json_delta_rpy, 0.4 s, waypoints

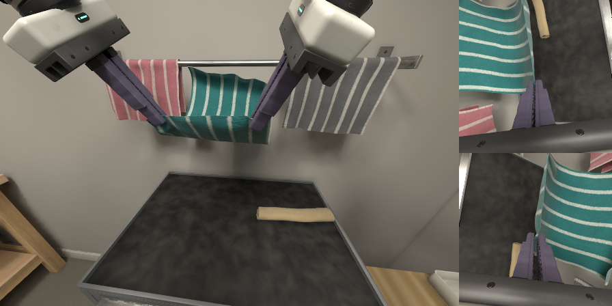R 439 45 1320, 35 40 -85, 89 13 43, 7. L 411 239 1321, 44 -28 -85, -90 -14 -42, 2. Base. Head 15 28. Camera 158 24 1400, 85 23 -47, 26 -97 0

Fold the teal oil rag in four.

{"right": {"position": {"x": -59.5, "y": -0.9, "z": 20.8}, "rotation": {"roll": -1.8, "pitch": 10.4, "yaw": -0.2}, "grip": 0.04}, "left": {"position": {"x": -59.6, "y": -0.8, "z": 20.9}, "rotation": {"roll": -1.4, "pitch": 10.6, "yaw": -0.1}}, "base": {"forward": -0.1, "left": 0.0, "turn_left": 0.0}}
